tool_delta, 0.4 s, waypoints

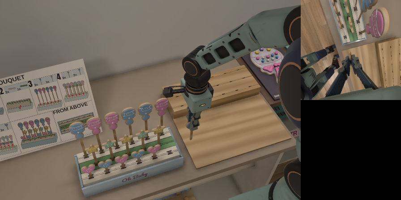R 107 900 664, 0 100 2, -32 -1 95, 8. Base. Camera 1095, -3 76 65, 100 3 0

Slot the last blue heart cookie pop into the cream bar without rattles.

R569486503501500500499 B500500500
